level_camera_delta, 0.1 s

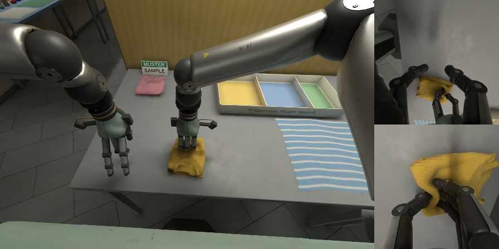R 3 527 311, 0 99 -15, -6 -15 -99, 7, tips 0 -14 145, 23 0 145, 0 11 147, -23 2 145. L -194 440 265, 7 100 0, -2 0 100, 30, tips 0 25 145, 23 -102 129, 0 -23 146, -23 -103 129. Base. Head 3 52. Camera 559, 0 79 61, 100 0 0

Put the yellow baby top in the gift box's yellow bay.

R500497500500500500493t500525487i500490495m500485493r500490494 L500500500500500500499t500499500i500500500m500499500r500500500 B500500500
